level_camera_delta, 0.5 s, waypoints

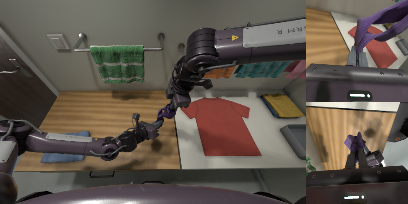R 83 427 314, -11 99 12, 15 13 -98, 6. L 35 584 320, 66 39 65, 75 -44 -50, 4. Base. Head 0 52. Camera 1553, 0 79 61, 100 0 0

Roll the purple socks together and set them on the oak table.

R498508508508463502501 L500501499486489468496 B500500500 E500500
